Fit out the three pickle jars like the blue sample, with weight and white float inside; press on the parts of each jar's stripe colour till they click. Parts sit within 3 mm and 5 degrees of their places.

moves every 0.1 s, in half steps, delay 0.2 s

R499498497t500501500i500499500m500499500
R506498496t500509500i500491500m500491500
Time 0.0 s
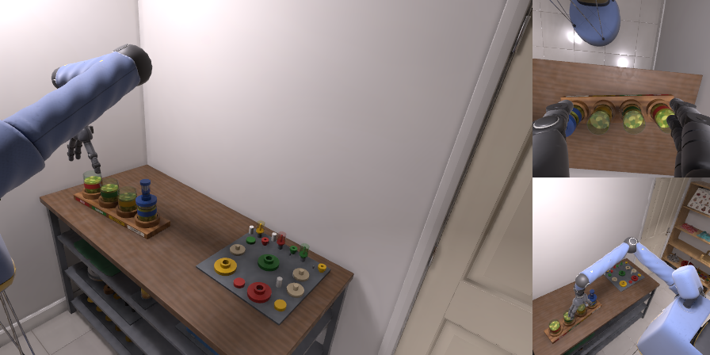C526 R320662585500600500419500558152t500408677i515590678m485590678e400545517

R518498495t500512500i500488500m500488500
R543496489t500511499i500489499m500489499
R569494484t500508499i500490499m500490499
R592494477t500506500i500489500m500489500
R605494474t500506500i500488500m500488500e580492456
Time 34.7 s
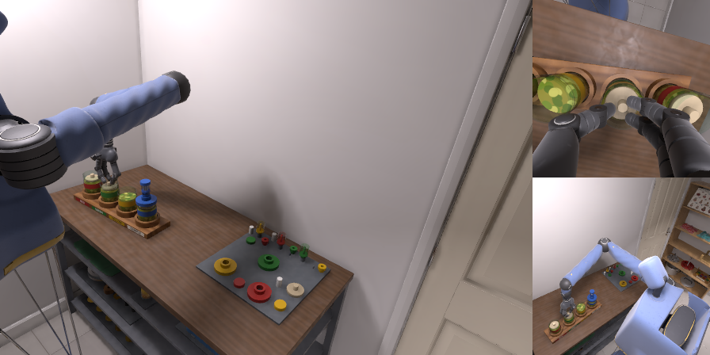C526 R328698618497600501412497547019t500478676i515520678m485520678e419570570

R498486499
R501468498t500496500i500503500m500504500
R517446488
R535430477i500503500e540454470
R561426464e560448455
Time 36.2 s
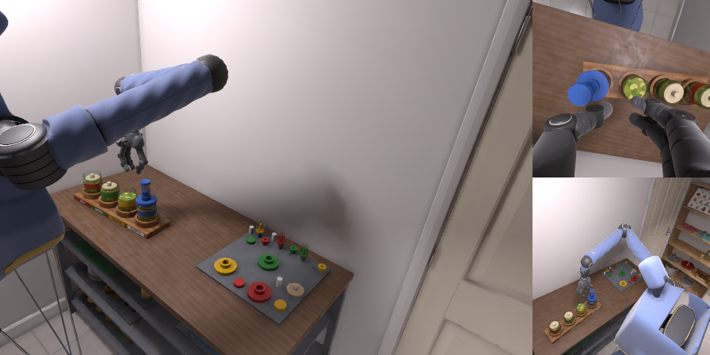C526 R372667594497600502412496546028t500474676i515525678m485524678e462548532

R597494444e567504408
R597500444e566510405
R599506444e563516403
R599512444e560520400
R597518444e554526402
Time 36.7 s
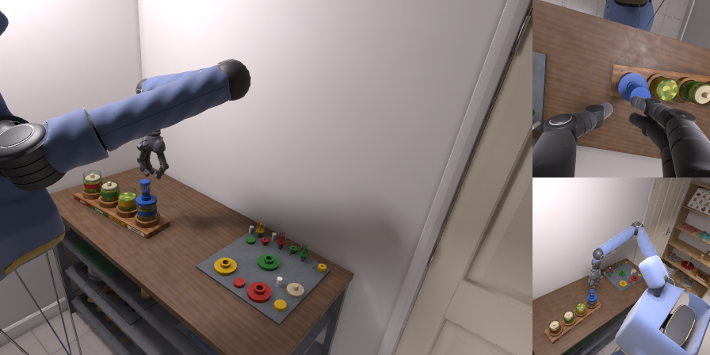C526 R399666579497600502412496547028t500474676i515525678m485524678e480548506

R595522443e550530402
R594524445499502497500e545530404
R594524445e542534400
R594524445e538536399
R594526445e530532402
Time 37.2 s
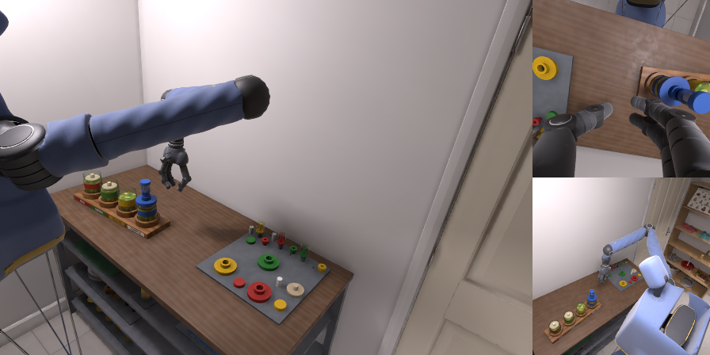C526 R425672565497600502412497547028t500474676i515525678m485524678e493555480

R594526445e526530402
R594524445e523536403
R594524445e520534401
R596526445
R596526445
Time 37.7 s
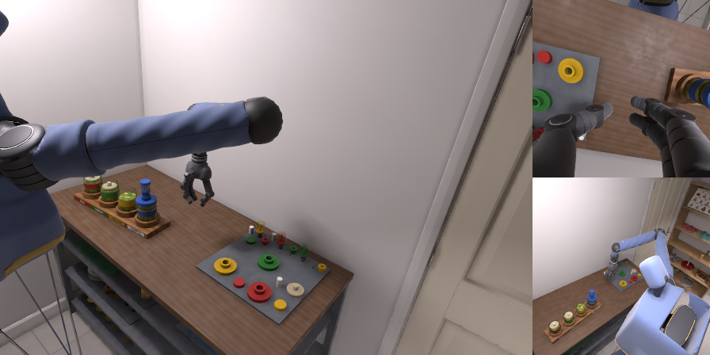C526 R453680550497600502412496547028t500474676i515525678m485524678e499564455

R594524445
R594524445e503530418
R594524445e500526425
R594524445e498530428
R594526445e496532437
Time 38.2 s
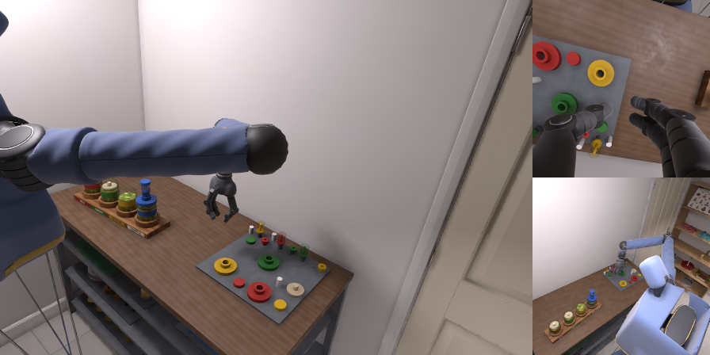C526 R479687536497600502412496547028t500474676i515525678m485524678e501572432

R596526445e496532438
R596524445e494526446
R594524445
R594524445
R594524445
